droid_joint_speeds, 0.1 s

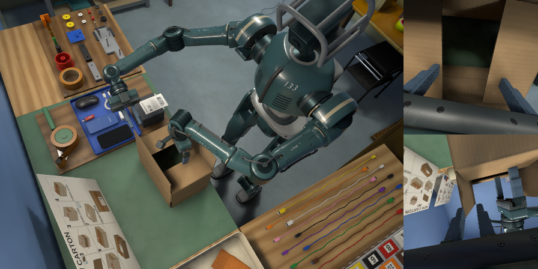R joints 67 42 -65 55 142 -77 92, 584 -196 271, 5 94 -32, -100 5 0, 22. L joints 83 3 -86 73 82 -91 62, 482 -50 206, 0 -1 -100, -13 -99 1, 110. Torso joints 471. Base. Camera 794 374 1268, -35 -35 -87, -82 56 11

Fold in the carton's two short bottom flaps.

[0.16, -0.62, -0.03, -0.70, -0.13, -0.27, -0.17, 0.80, 0.00, 0.01, 0.00, 0.01, 0.00, 0.00, 0.00, 0.00, 0.000, 0.000, 0.000, 0.00]
